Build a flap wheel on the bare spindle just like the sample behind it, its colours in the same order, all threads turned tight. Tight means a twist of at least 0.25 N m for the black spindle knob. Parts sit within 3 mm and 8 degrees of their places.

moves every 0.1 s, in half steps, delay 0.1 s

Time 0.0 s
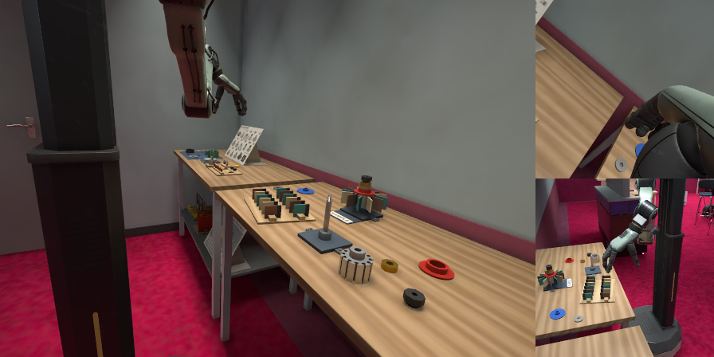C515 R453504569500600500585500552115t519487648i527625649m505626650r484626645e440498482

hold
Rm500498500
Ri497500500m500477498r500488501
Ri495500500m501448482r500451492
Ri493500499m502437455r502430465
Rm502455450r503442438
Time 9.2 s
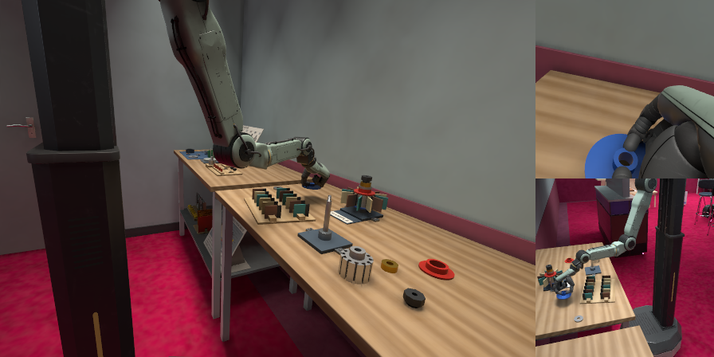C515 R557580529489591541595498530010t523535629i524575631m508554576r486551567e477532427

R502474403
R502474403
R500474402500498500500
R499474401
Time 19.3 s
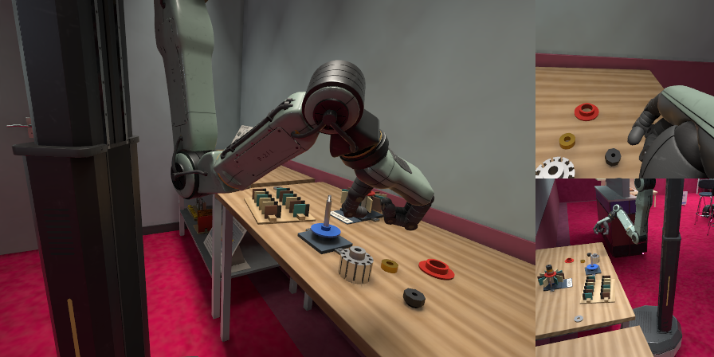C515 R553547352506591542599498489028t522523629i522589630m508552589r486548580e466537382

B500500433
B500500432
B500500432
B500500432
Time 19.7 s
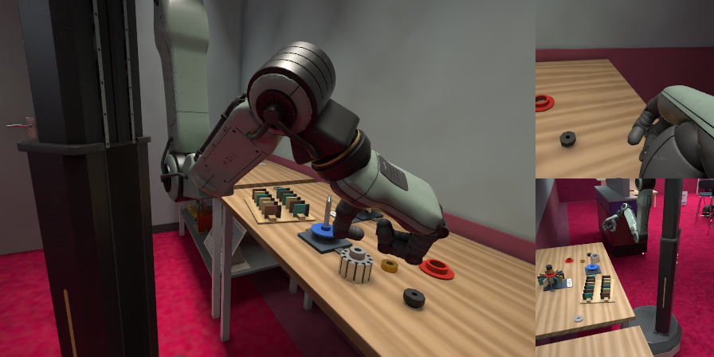C515 R542547328515591540595498468028t522523629i522589630m508552589r486548580e463537376

B500500433
B500500434
B500500436
B500500438
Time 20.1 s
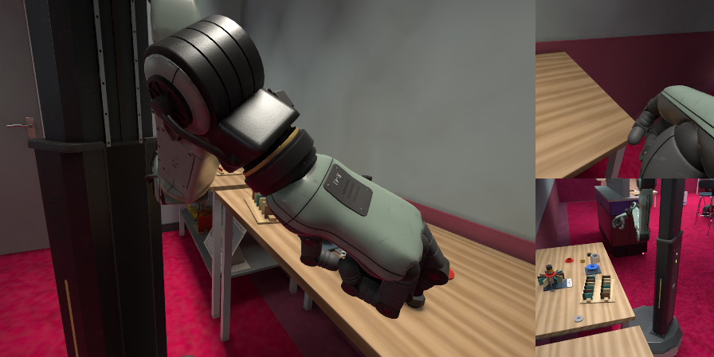C515 R527547307523591536586498449028t522523629i522589630m508552589r486548580e460537370

B500500440
B500500443
B500500447
B500500450
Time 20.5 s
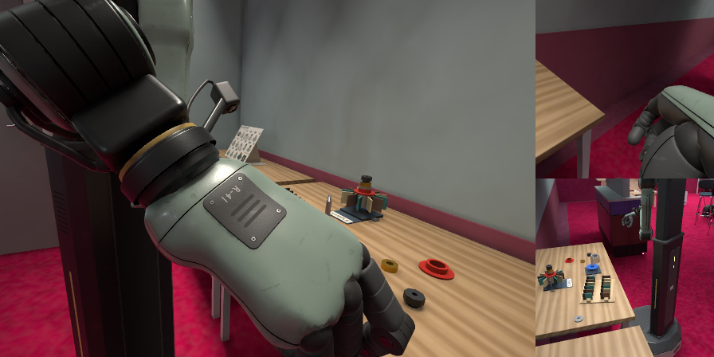C515 R508547291530591531574498433028t522523629i522589630m508552589r486548580e455537366

B500500453
B500500458
B500500463
B500500468
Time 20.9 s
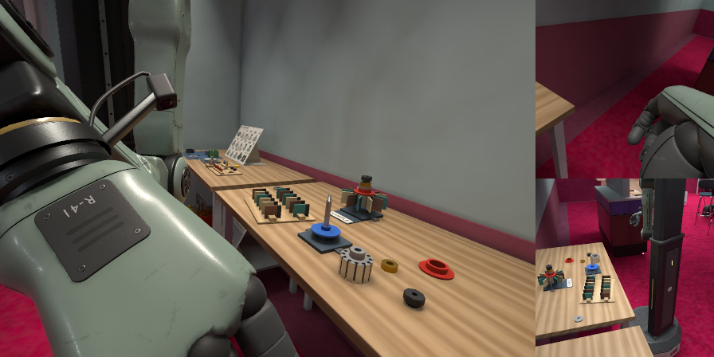C515 R496547284533591527566498425028t522523629i522589630m508552589r486548580e452537364

B500500472
B500500477
B500500483
R502500501 B500500489
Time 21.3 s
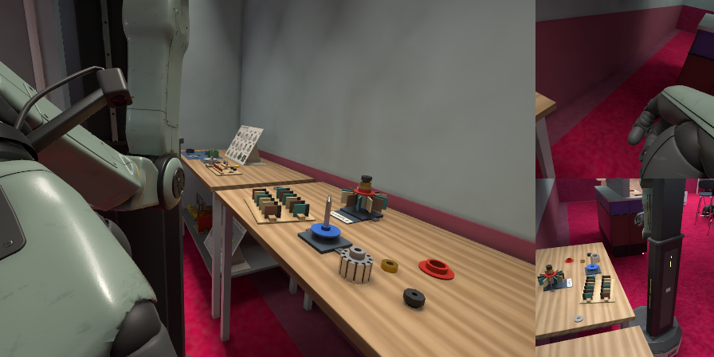C515 R488547279535591524561498420028t522523629i522589630m508552589r486548580e450537363

B500500494
R502498501 B498500498
B492500500
B483500501
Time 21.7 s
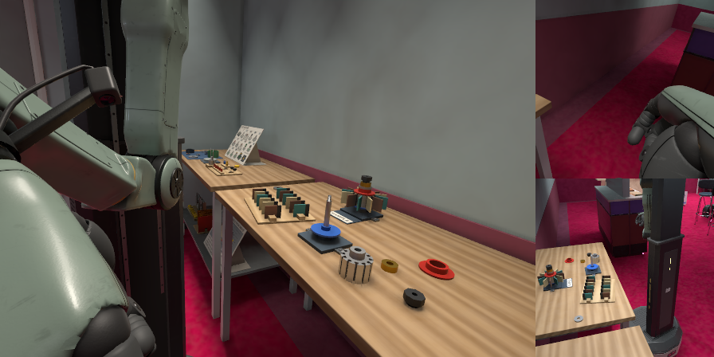C515 R487547280535591524560499420028t522523629i522589630m508552589r486548580e449537364

B473500501
B465500500
B458500500
B452500500
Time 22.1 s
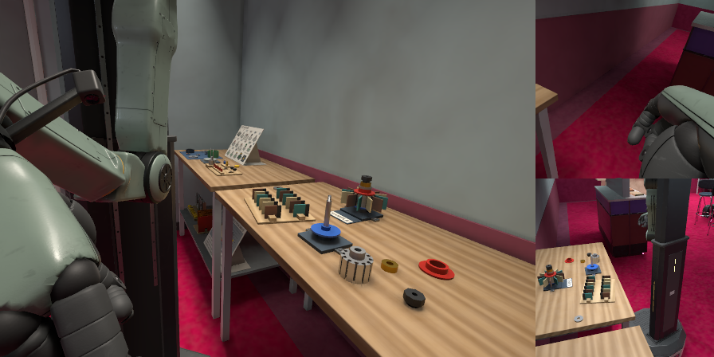C515 R475547290535591524560498420028t522523629i522589630m508552589r486548580e438537374

B447500500
R499500502 B443500500
B441500500
B441500500
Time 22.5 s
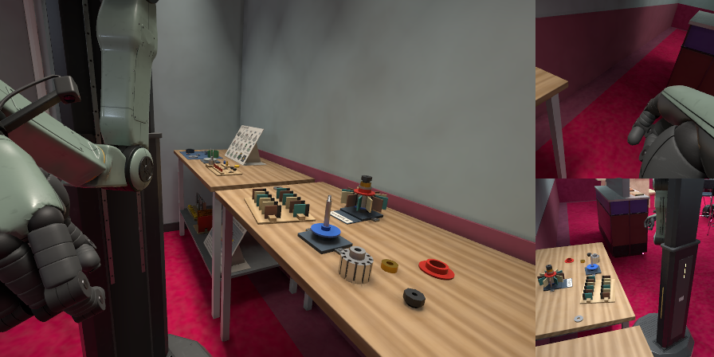C515 R457547307535591524560498420028t522523629i522589630m508552589r486548580e420537391

B441500500
B443500500
B448500500
B453500500
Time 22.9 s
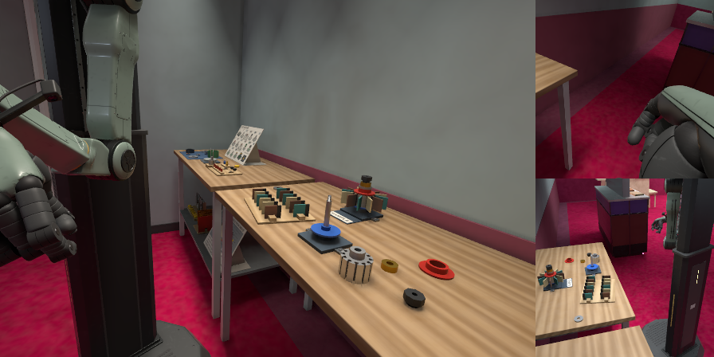C515 R439547325535591524560498420028t522523629i522589630m508552589r486548580e401537409

B458500500
B466500500
B474500500
B483500500
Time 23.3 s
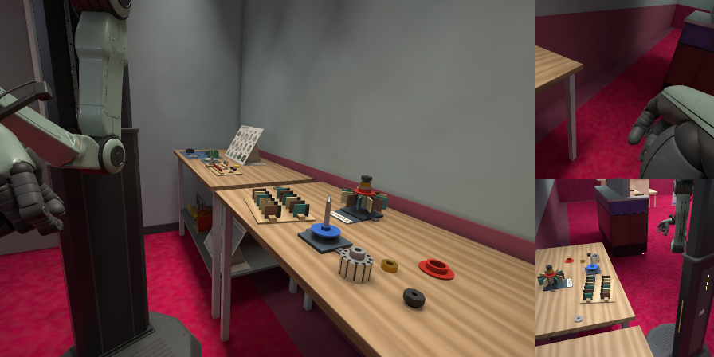C515 R427547336535591524560498420028t522523629i522589630m508552589r486548580e390537419

B491500500
hold
hold
hold
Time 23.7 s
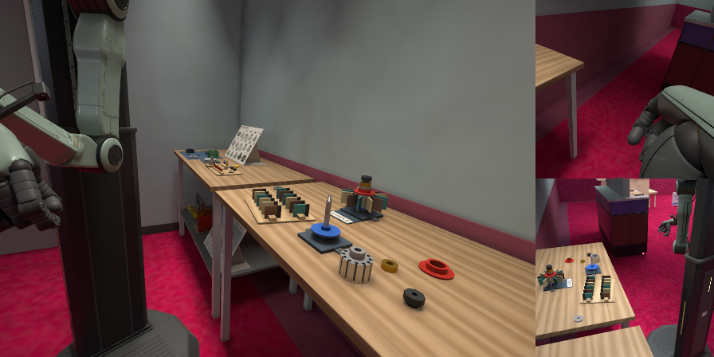C515 R426547337535591524560498420028t522523629i522589630m508552589r486548580e388537421

hold
hold
Ri500501501
Rt500497506i500506509m500500508
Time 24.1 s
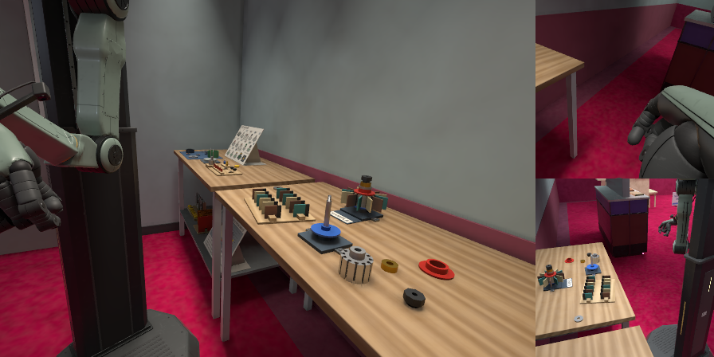C515 R426547337535591524560498420028t522523629i522589630m508552589r486548580e388537421

Rt502486516i502518518m499508530
Rt500474518i504529516m498537552
Rt500469511i505527507m502565548
Rt497480503i503513501m505562527
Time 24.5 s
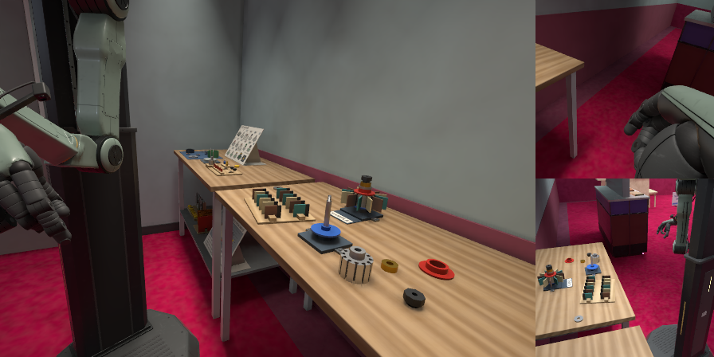C515 R426547337535591524560498420088t523497649i526621649m508587644r486548580e388537421

Ri504504500m500537506
Rt498497499m499515499
Ri502500500
Rm500502500
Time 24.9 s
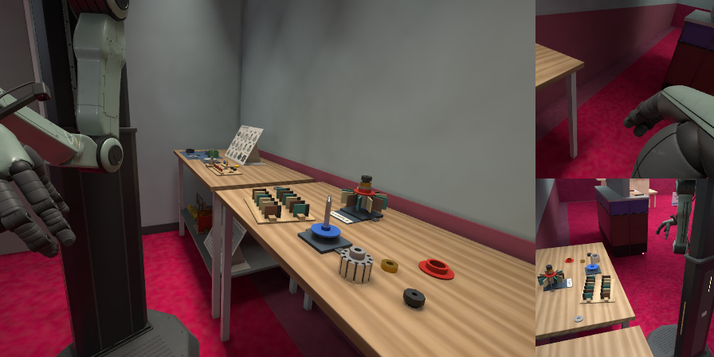C515 R426547337535591524560498420115t520488648i530625649m508625650r486548580e388537421

hold
hold
R523496509499502502500t499505501i500496501m500499500
R550492518498502503500t499509501i500492501m500496500
R576498529497504505500t500511501i500490501m500492500
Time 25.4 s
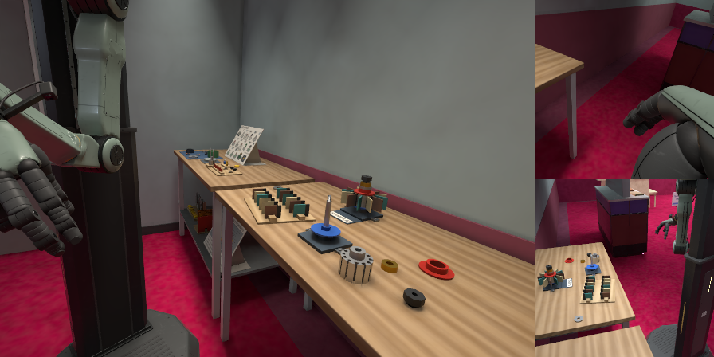C515 R431546339534591523559499419111t519492648i530621650m508624650r486548580e389537423

R591508536497506505500t500511500i500490500m500490500
R594514538495506504500t500511500i500490500m500489500
R592516537495504504500t500511500i500490500m500490500
R592516534495504504500t500510500i500490500m500490500
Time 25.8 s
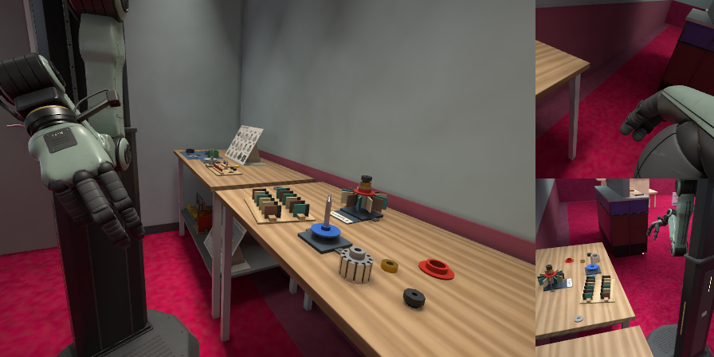C515 R451549347530593519556499417083t520507649i530607650m508611650r486548580e391538430

R592518534495506504500t500511500i500490500m500489500
R591516536497506505500t500511500i500490500m500489500
R592516537497504505500t500510500i501489500m500489500
R595516536495504504500t500507500i501495500m500489500
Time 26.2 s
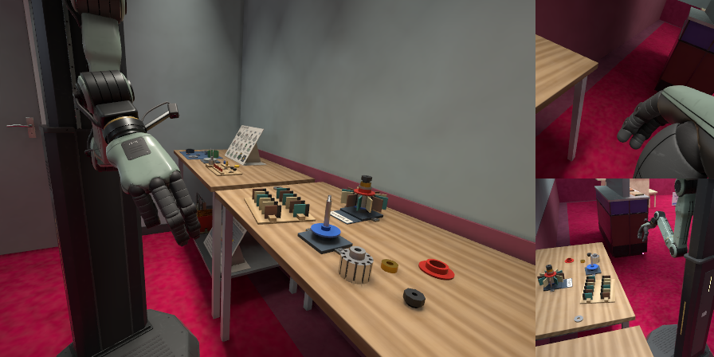C515 R471553354526595516553500415056t520520649i531594650m508597650r486548580e392538431

R595518536495506504500t500501500i500495500m500495500
R595518536496506502500t500502500m500496500
R598518535498506503500i500496499r500500499
R597518537497506505500t500499500i500499500m500499500r501500500
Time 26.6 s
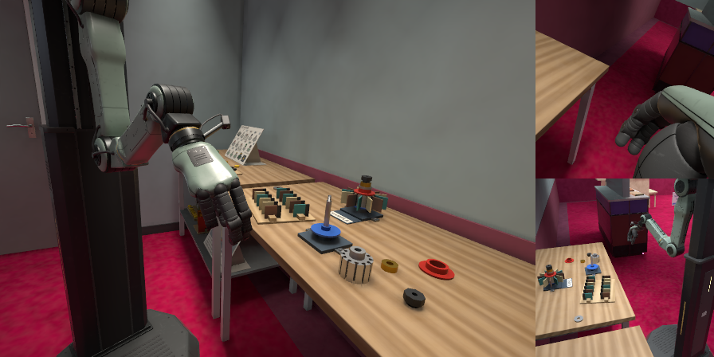C515 R493557362523597512548500413047t520523649i531588650m508590650r486548580e399537428

R597516537497504505500t499500500i500501500m500499500
R595516536497504505500t500501500i500501500r500500501
R595516536497504505500t500501500
R595516536497504505500
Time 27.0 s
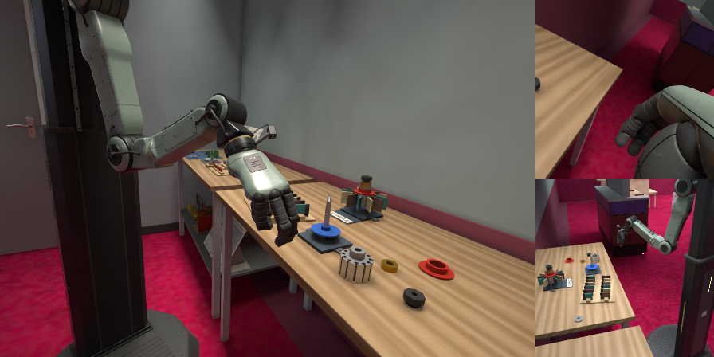C515 R514561370518598509545500411046t519523649i531589650m508589650r487548580e413535425

R595516536497506505500
R595518536497506505500
R595518536497504505500
R593516535497504505500
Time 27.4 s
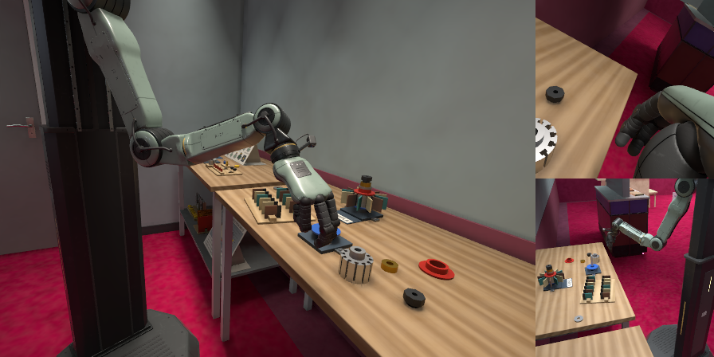C515 R535565378513599506541500409046t519523649i531589650m508589650r486548580e431528424

R592516534497506505500
R585518533497504505500
R578518530498504503500
R561520523499504502500
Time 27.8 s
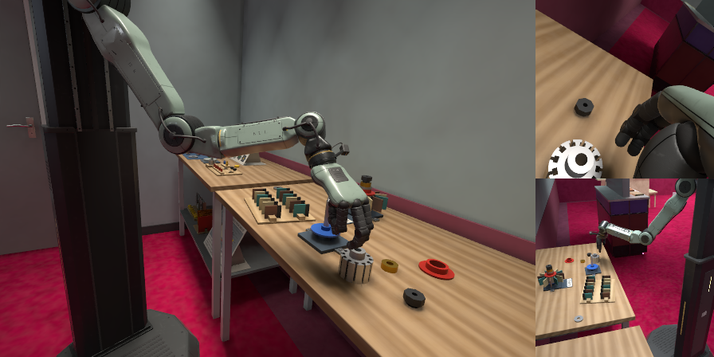C515 R555569386509600504538500407046t519523649i531589650m508589650r486548580e449518425

R541520513499502502500
R522516506
hold
hold
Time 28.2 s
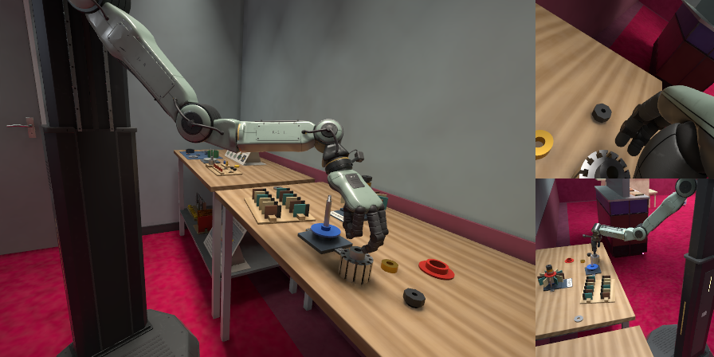C515 R561573388508600503537500407046t519523649i531589650m508589650r486548580e456512426

hold
R498502499
R500516500
R498530499
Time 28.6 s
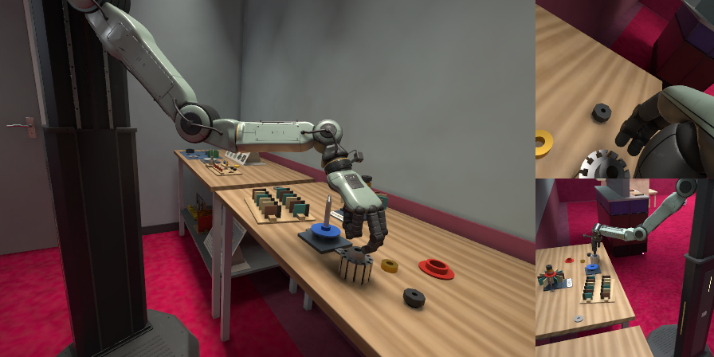C515 R561574388508600503537500407046t519523649i531589650m508589650r486548580e456513426

R498532499
R498526499
R500514500
hold
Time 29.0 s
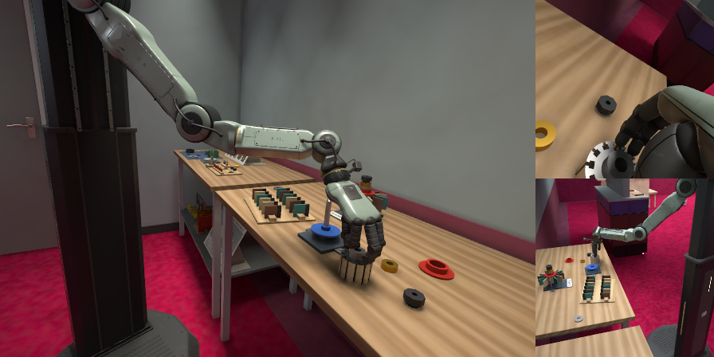C515 R560579388508600503537500407046t519523649i531589650m508589650r486548580e456512425

hold
Rt500502500i500499500m500498500
Rt500505500i500496500m500495500
Rt500505500
Rt500505500i500496500m500495500
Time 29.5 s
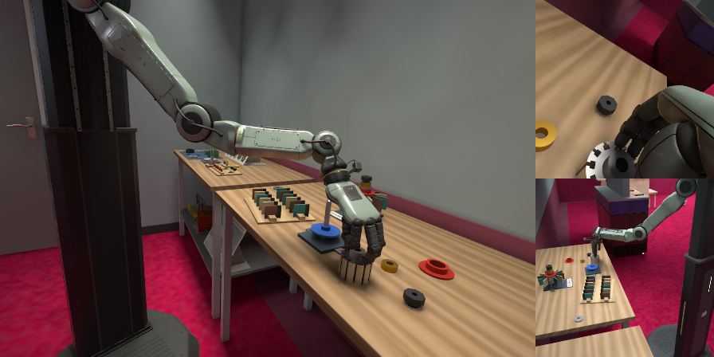C515 R560579388508600503537500407039t519527649i531585650m508585650r486548580e456512426

Rt500505500i500496500m500495500
Rt500504500i500496500m500495500
Rt500500499i500496500m500495500
Rt500499500i500496500m500495500
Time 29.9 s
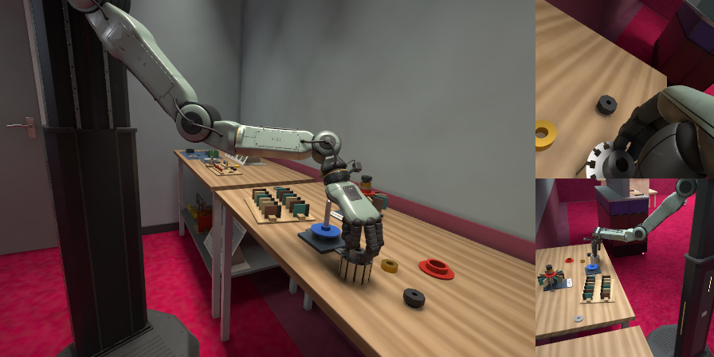C515 R560579388508600503537500407030t519530649i531581650m508579650r486548580e456512426

Ri500496500m500495500
Ri500496500m500501500
Rt500502500i499500500m500499500
Rt501511498i499497499m500496498r500500498
Rt502519496i499493498m499491497r500500496
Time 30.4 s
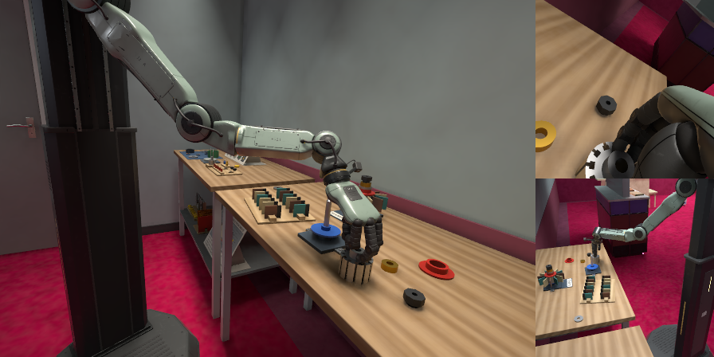C515 R560579388508600503537500407029t519529649i530578650m508577650r486548580e456512425

Rt502523493i499489496m499488495
Ri499489497r500500496
R501498498t502522494i499488497m500488496r500500497
R501492498m500489496r500500497
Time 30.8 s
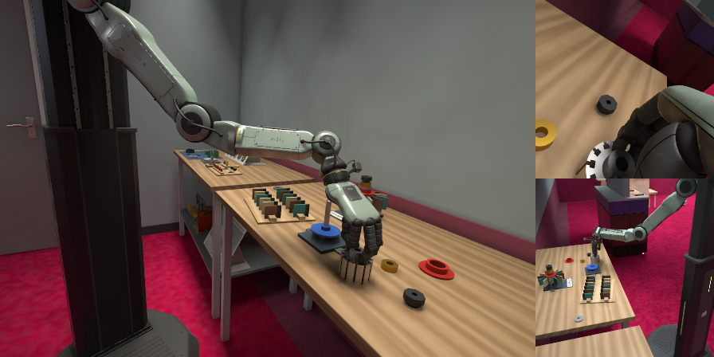C515 R560580388508600503537500407025t519532648i531578650m508575649r487548575e456512426

R500474500r500501497
R500452500
R501426503r500501497
R499406506
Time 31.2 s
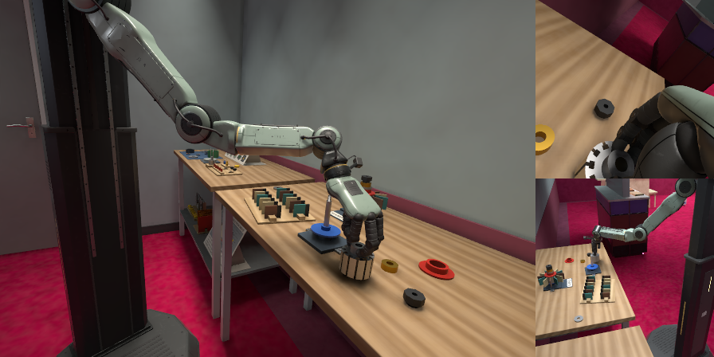C515 R560573388508600503537500407025t519532649i531577650m508575650r486549572e455513426

R497398512r500501497
R496402519500502500500
R494412534
R490422552501502503500r500502499
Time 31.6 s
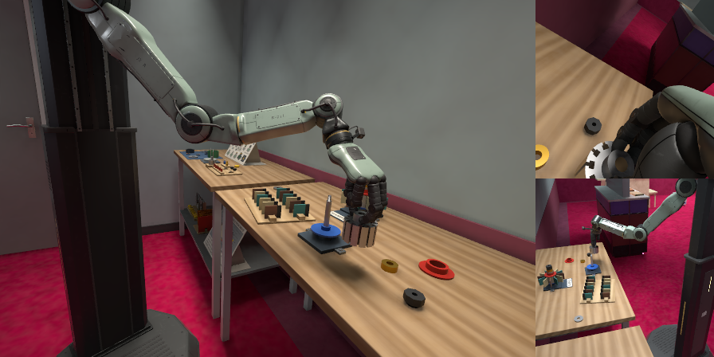C515 R560552391509600503536499407025t519532649i531577650m508575650r486550568e456513428

R483444571501504503500
R481464586500504500500
R479474593500504500500
R480476591502506501500
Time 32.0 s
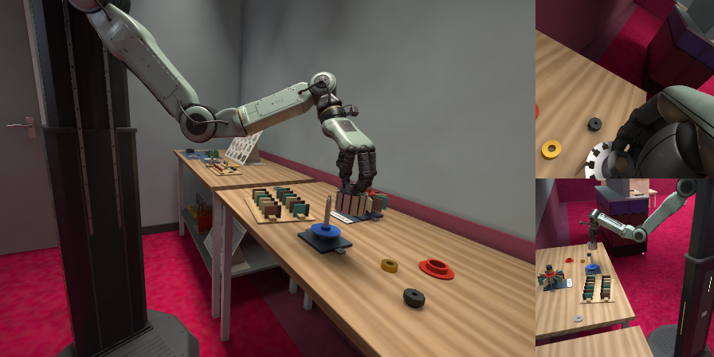C515 R556542407509600503534499406025t519532649i531577650m508575650r486552567e455514436

R481478586
R482484580499504502500
R486494559
R492504537502502501500
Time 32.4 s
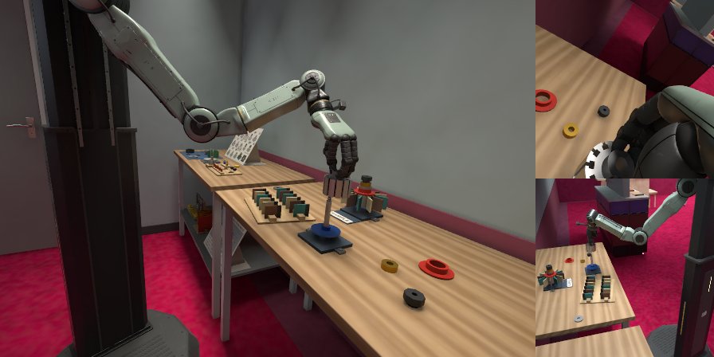C515 R552538425509600502530499405025t519532649i531577650m508575650r486552567e454514444

R495506516
hold
hold
hold
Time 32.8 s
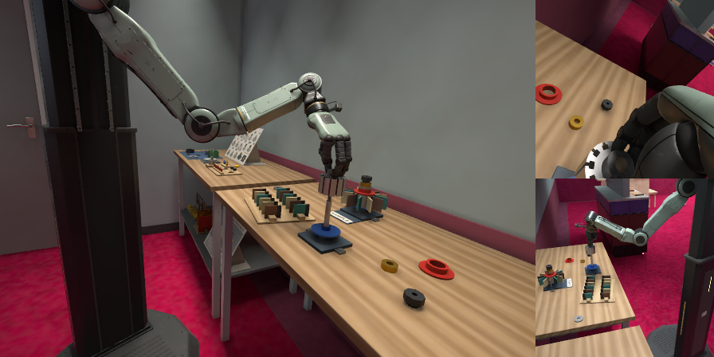C515 R551540429508600502530500405025t519532649i531577650m508575650r486552567e454514445

hold
hold
R500498500
R499502502497502501500
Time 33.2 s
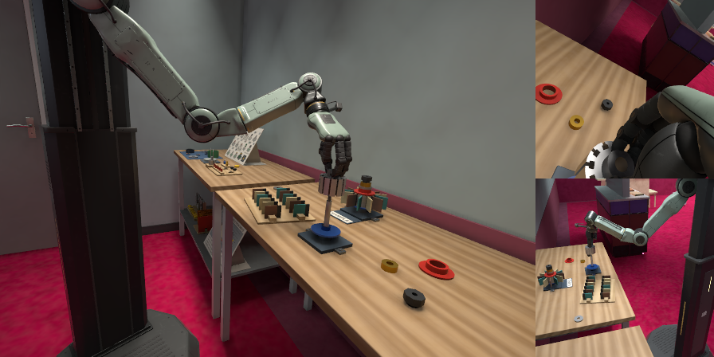C515 R551540429508600503530500405025t519532649i531577650m508575650r486552567e454514445

R498504503
R497506505498502499500
R496506502500502500500
R497508501
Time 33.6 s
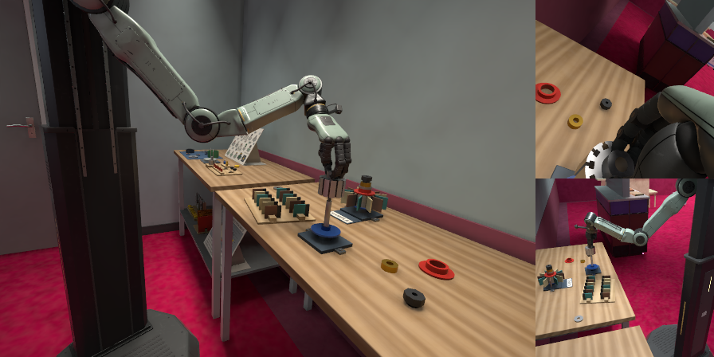C515 R551542429508600501528499404025t519532649i531577650m508575650r486552567e453515445

R498508499
R498508499
R499506502
R499506502
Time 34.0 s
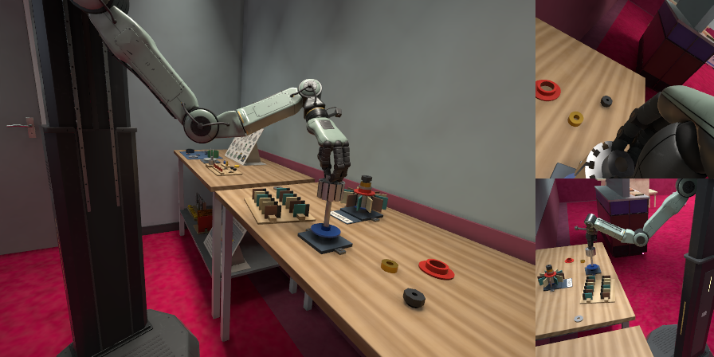C515 R551544429508600501528499404025t519532649i531577650m508575650r486552567e453515445

R498506499i497488496
R498506499
R500506500
R500506500
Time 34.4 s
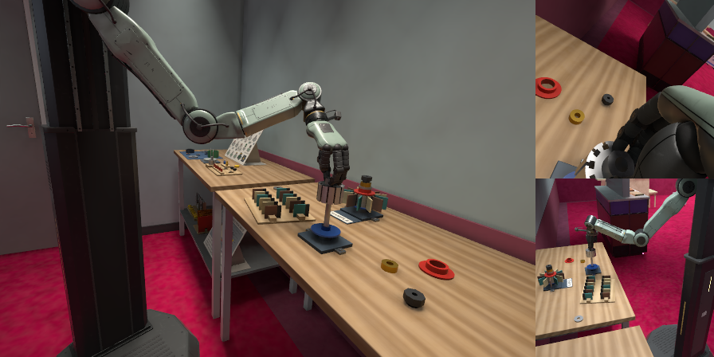C515 R550546429508600501528499404025t519532649i530577650m508575650r486552567e452516445

R497506501
R497506501
R500506500
R500506500
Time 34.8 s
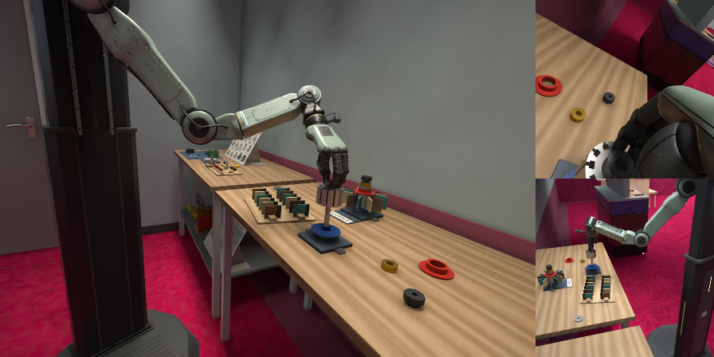C515 R551549429508600501528499404025t519532649i530577650m508575650r486552567e452516445

R498506499
R497508501
hold
R500500500
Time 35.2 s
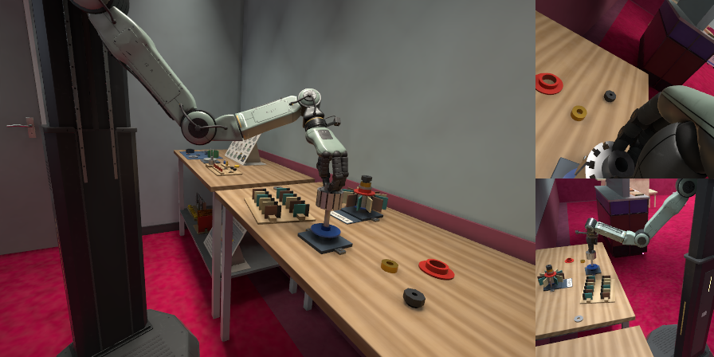C515 R550551429508600501528499404025t519532649i530577650m508575650r486552567e451517445

hold
hold
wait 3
R497494501
hold
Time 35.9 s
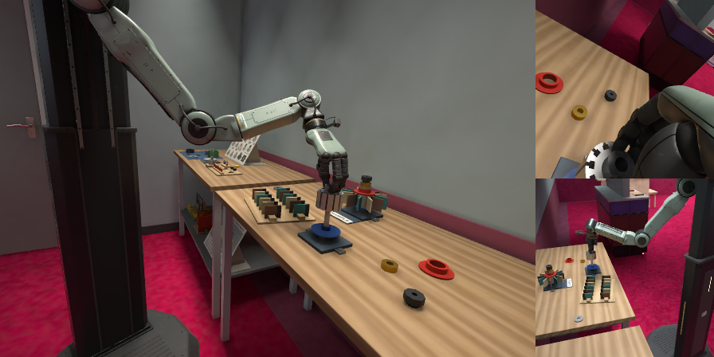C515 R551551429508600501528499404025t519532649i530577650m508575650r486552567e451517445

hold
hold
R499514502
R499534502
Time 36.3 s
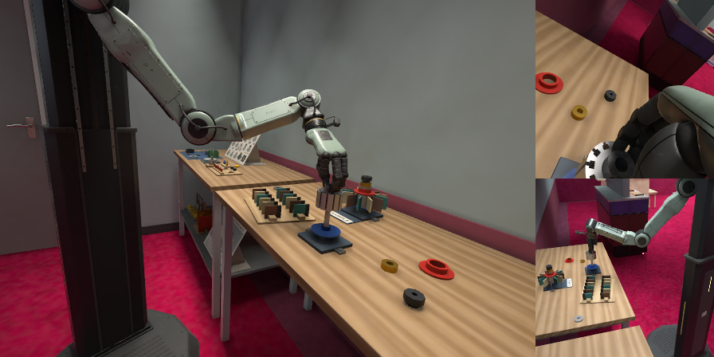C515 R550552429508600501528499404025t519532649i530577650m508575650r486552567e451517445

R500544500
R502544501
R499540502
R499534502
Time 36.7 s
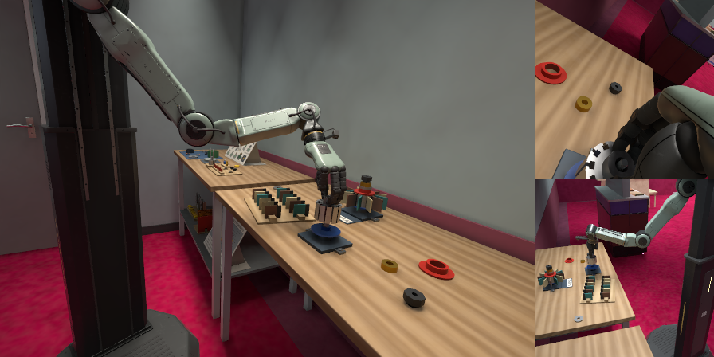C515 R551564429507600501528499404025t519532649i530577650m508575650r486552567e449518445

R499528502
R499522502
R499514502
R501508503
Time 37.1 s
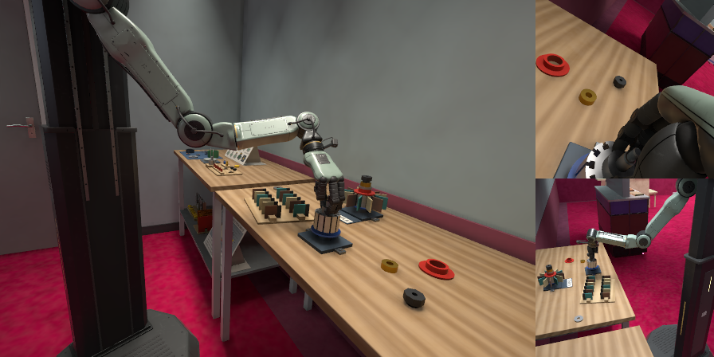C515 R551568429507600501528499404025t519532649i530577650m508575650r486552567e449518445

hold
R499498502
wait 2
R501500503t501512497i499494498m500495498
Rt500499500i500499500m500499500
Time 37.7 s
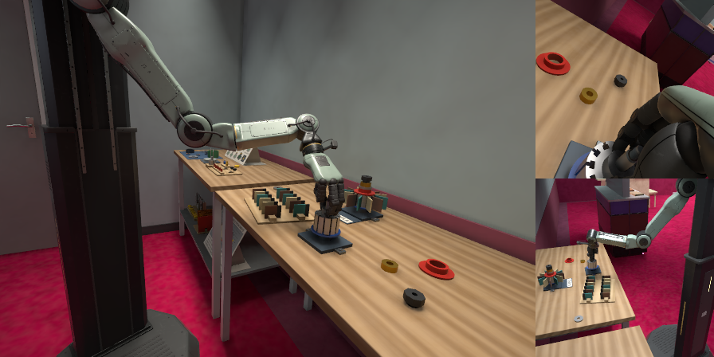C515 R551569429508600501528499404025t519532649i530577650m508575650r486552567e449518445

Ri500501500m500501500
Rt500499500
Ri500501500m500501500
Rt500499500
Rt500495500i500504500m500504500r500500501
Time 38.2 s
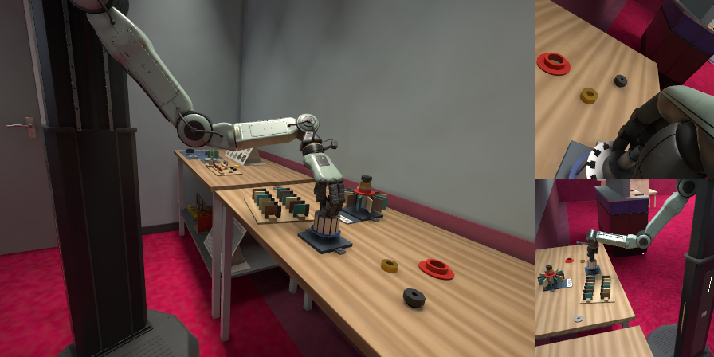C515 R551569429508600501528499404030t519530649i530580650m508578650r486552567e449518445

Rt501493500i500509499m500511499r500498505
Rt501491500i500511500m500516499r500499506
Rt501493500i500509500m500512500r500499506
Rt500496500m500505500r500499506
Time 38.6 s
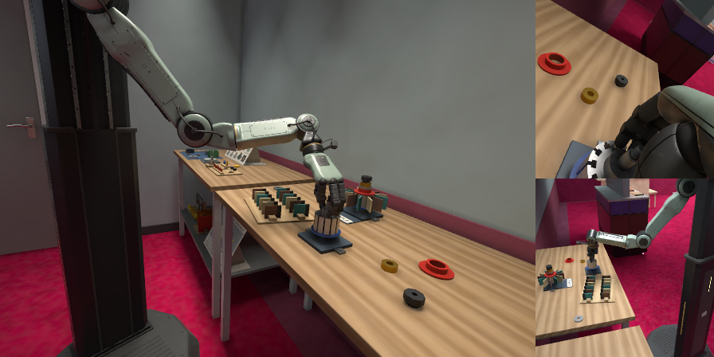C515 R551569430508600501528499404049t519522649i531590650m508591649r486551573e449518445

Rr500498505
Rm500499500r500498504
hold
hold
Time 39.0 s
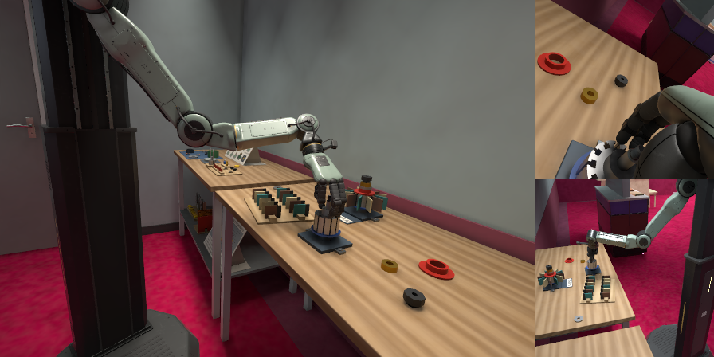C515 R551569430508600501528499404055t519519649i530593650m508593650r487548579e449518445

hold
R498474499t500504500i500497500m500497500
R498446499t500507500i500493500m500494500
R499420502t500510500i500490500m500491500
R490412508498500499500t500511500i500489500m500490500
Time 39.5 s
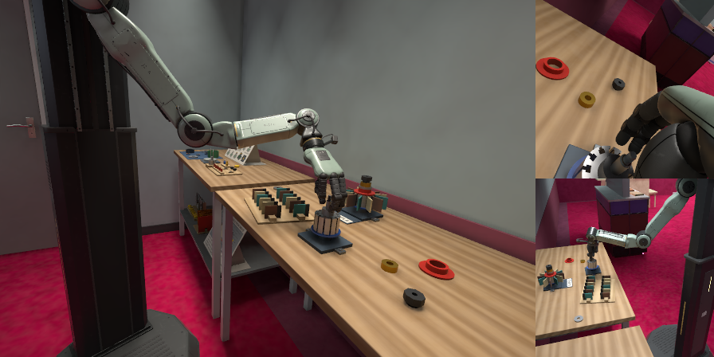C515 R550561430508600501528499404045t519524649i531588650m508588650r487548579e449518445

R465442535499500495500t500510500i500489500m500489500
R440482562497500489500t500510500m500489500
R426512572497500486500t500503500i500495500m500495500
R425528574498500487500t500503500i500496500m500496500
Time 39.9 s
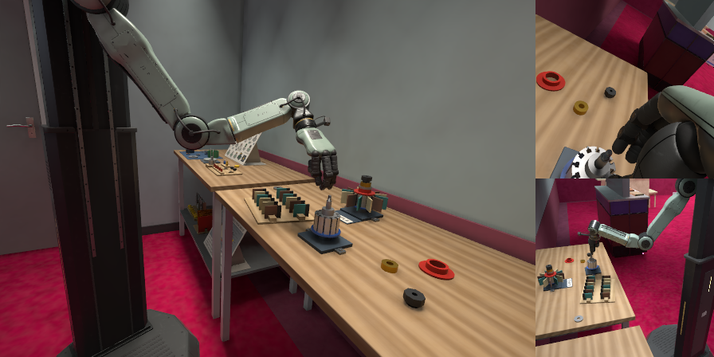C515 R541551439515599500528495404019t520537649i531576650m508575650r487548579e439524449

R426536572498500487500t500502499i500498499
R428538573498500487500t501509497i499496498m500495498r500500498
R428538573498500487500t500502500i500499500m501500500r500500501
R429538572500500488500t500503499i500499500m500498499r500500499
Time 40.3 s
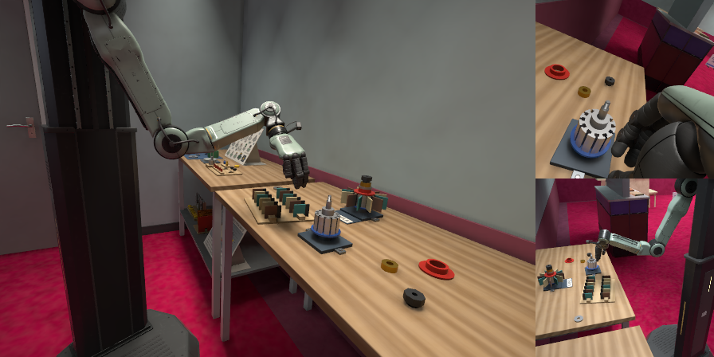C515 R526558455525597498527491404010t520542647i530571649m508571649r487548578e421532451

R430540570499498490500t500507498i500496499m500496499r500501497
R433542565499498490500t499498501i500501501m500501501r500500501
R444548555499500490500r500500502
R458552543500500493500m500504501
